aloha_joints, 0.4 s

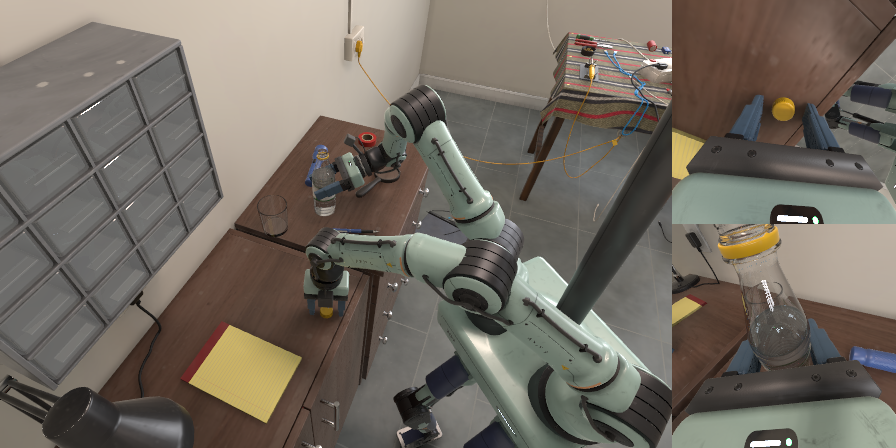R joints 52 19 -38 116 101 82 31, 183 -588 898, 93 -13 -34, -14 -99 0, 60. L joints -62 64 -16 66 -5 60 120, 282 -266 817, 1 -1 -100, -91 42 -1, 56. Torso joints 268. Camera 457 218 1668, -26 -63 -74, -93 38 0
[-1.080, 1.123, -0.280, 1.155, -0.093, 1.054, 2.091, 0.60, 0.902, 0.331, -0.657, 2.030, 1.764, 1.440, 0.547, 0.64, 0.268]

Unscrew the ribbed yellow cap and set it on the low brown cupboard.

[-1.201, 0.801, -0.328, 1.560, -0.137, 0.779, 2.137, 0.60, 0.902, 0.332, -0.656, 2.030, 1.763, 1.438, 0.546, 0.60, 0.268]
